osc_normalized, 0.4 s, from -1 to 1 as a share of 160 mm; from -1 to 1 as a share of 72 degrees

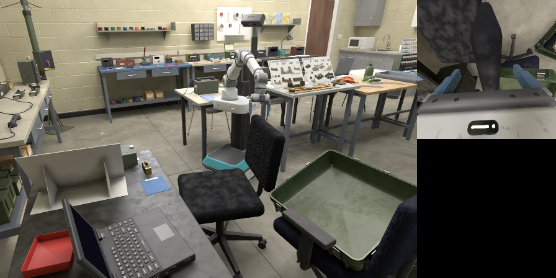R 551 568 939, 29 17 -94, -75 65 -12, 110. Base. Camera 2009 1329 1448, -72 -58 -39, -63 78 -1

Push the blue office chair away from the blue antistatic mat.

[0.044, -0.023, -0.387, 0.000, 0.000, 0.000, -1.00, 0.000, 0.000, 0.000]
